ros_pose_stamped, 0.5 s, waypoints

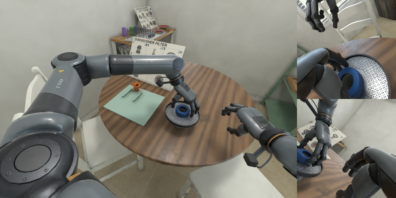R 529 -52 163, 45 31 -84, 68 48 55, 41, tips 17 18 123, 26 76 124, 6 76 124, -13 40 67. L 560 128 100, -1 1 -100, 0 100 1, 80, tips 17 2 124, 28 -95 125, 6 -95 125, -13 -40 66. Base. Head 32 41. Camera 122 45 529, 64 40 -66, 53 -85 0
right_pose: {position: {x: 0.5293, y: -0.0517, z: 0.1633}, orientation: {x: 0.443, y: 0.849, z: 0.253, w: 0.136}}
right_gripper: {position: 0.0410}
right_thumb: {thumb_x: 0.0165, thumb_y: 0.0183, thumb_z: 0.1231}
right_index: {index_x: 0.0262, index_y: 0.0756, index_z: 0.1244}
right_middle: {middle_x: 0.0056, middle_y: 0.0760, middle_z: 0.1245}
right_ring: {ring_x: -0.0131, ring_y: 0.0403, ring_z: 0.0666}
left_pose: {position: {x: 0.5605, y: 0.1284, z: 0.1003}, orientation: {x: 0.000, y: -1.000, z: -0.007, w: 0.005}}
left_gripper: {position: 0.0797}
left_thumb: {thumb_x: 0.0171, thumb_y: 0.0015, thumb_z: 0.1236}
left_index: {index_x: 0.0280, index_y: -0.0947, index_z: 0.1246}
left_middle: {middle_x: 0.0056, middle_y: -0.0946, middle_z: 0.1246}
left_ring: {ring_x: -0.0131, ring_y: -0.0401, ring_z: 0.0665}
base: {forward: 0.0000, left: 0.0000, turn_left: 0.000}
head: {pan: 0.562, tilt: 0.716}

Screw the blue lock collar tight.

right_pose: {position: {x: 0.5292, y: -0.0528, z: 0.1634}, orientation: {x: 0.443, y: 0.849, z: 0.253, w: 0.136}}
right_gripper: {position: 0.0415}
right_thumb: {thumb_x: 0.0166, thumb_y: 0.0180, thumb_z: 0.1231}
right_index: {index_x: 0.0259, index_y: 0.0759, index_z: 0.1244}
right_middle: {middle_x: 0.0056, middle_y: 0.0763, middle_z: 0.1247}
right_ring: {ring_x: -0.0131, ring_y: 0.0403, ring_z: 0.0664}
left_pose: {position: {x: 0.5594, y: 0.1301, z: 0.1003}, orientation: {x: 0.403, y: -0.915, z: -0.006, w: 0.002}}
left_gripper: {position: 0.0793}
left_thumb: {thumb_x: 0.0171, thumb_y: 0.0012, thumb_z: 0.1236}
left_index: {index_x: 0.0281, index_y: -0.0951, index_z: 0.1245}
left_middle: {middle_x: 0.0056, middle_y: -0.0942, middle_z: 0.1247}
left_ring: {ring_x: -0.0132, ring_y: -0.0401, ring_z: 0.0666}
base: {forward: 0.0005, left: 0.0000, turn_left: -0.001}
